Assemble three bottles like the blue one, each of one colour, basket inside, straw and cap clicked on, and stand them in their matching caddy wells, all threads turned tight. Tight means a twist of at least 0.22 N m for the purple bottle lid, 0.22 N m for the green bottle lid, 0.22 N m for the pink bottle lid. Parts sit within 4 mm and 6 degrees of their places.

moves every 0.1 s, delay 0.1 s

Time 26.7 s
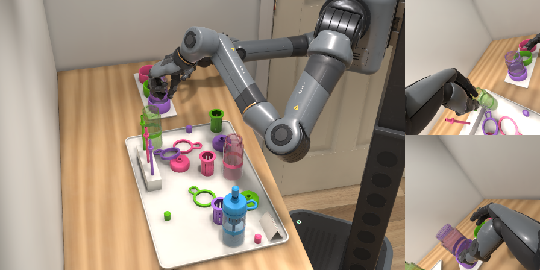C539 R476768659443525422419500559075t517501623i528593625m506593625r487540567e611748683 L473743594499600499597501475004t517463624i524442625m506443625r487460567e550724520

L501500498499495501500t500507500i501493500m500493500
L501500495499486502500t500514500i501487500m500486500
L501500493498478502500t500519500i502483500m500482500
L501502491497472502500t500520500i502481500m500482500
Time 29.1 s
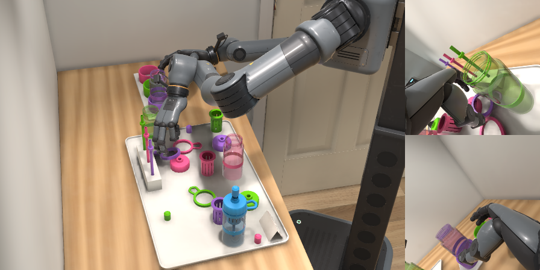C539 R476768659443525422419500559075t517501623i528593625m506593625r487540567e611748683 L474778579510598481541514590067t517495623i527412625m506411625r487460567e519703536

hold
hold
hold
L500501500
L500503500501500500500
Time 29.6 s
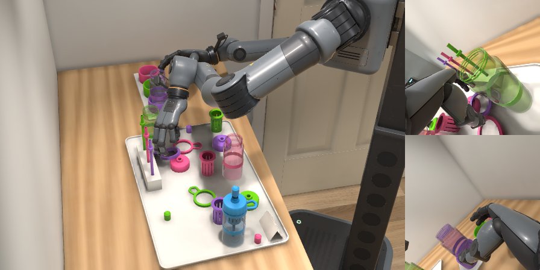C539 R476768659443525422419500559075t517501623i528593625m506593625r487540567e611748683 L474778579510598481541514590067t517495623i527412625m506411625r487460567e519703536

L500505499
L499505499501500501500
L499505499
L500505499
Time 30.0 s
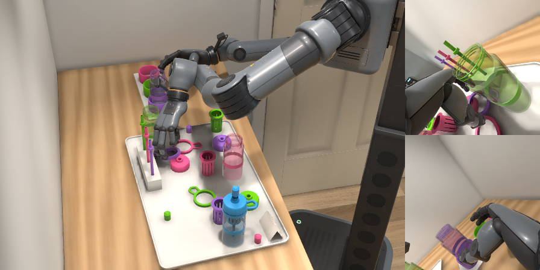C539 R476768659443525422419500559075t517501623i528593625m506593625r487540567e611748683 L474780579509598482541513590067t517495623i527412625m506411625r487460567e519704536

L500506500
L500506500
L501505500
L501505500
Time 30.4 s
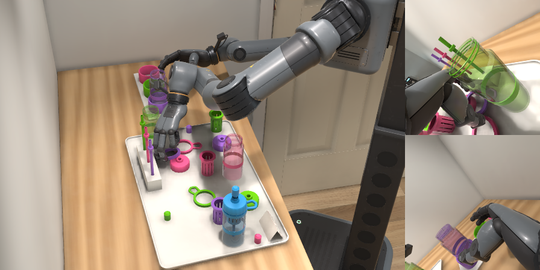C539 R476768659443525422419500559075t517501623i528593625m506593625r487540567e611748683 L474783579509598482541513590067t517495623i527412625m506411625r487460567e519705537

L500504500
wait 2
Lt500498500i500499499
Lt500493500i500503499m500505499
Li500504500m500505500
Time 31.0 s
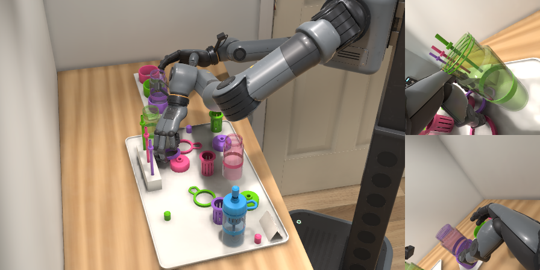C539 R476768659443525422419500559075t517501623i528593625m506593625r487540567e611748683 L474784579509598482541513590067t517495623i527412625m506411625r487460567e520706537

Lt500494500i499506500m500505500
Lt500495500i499506500m500505500
Lt500501500m500501500
Lt500498500i500501500
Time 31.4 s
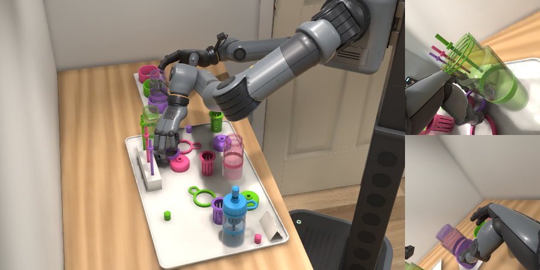C539 R476768659443525422419500559075t517501623i528593625m506593625r487540567e611748683 L474784579509598482541513590056t517489623i527417624m506416625r487460567e520706537

Lt500494500i500501500m500502499r500500499
Lt501489499i500503500m500504499r500500497
hold
Li500505500m500505500r500500497
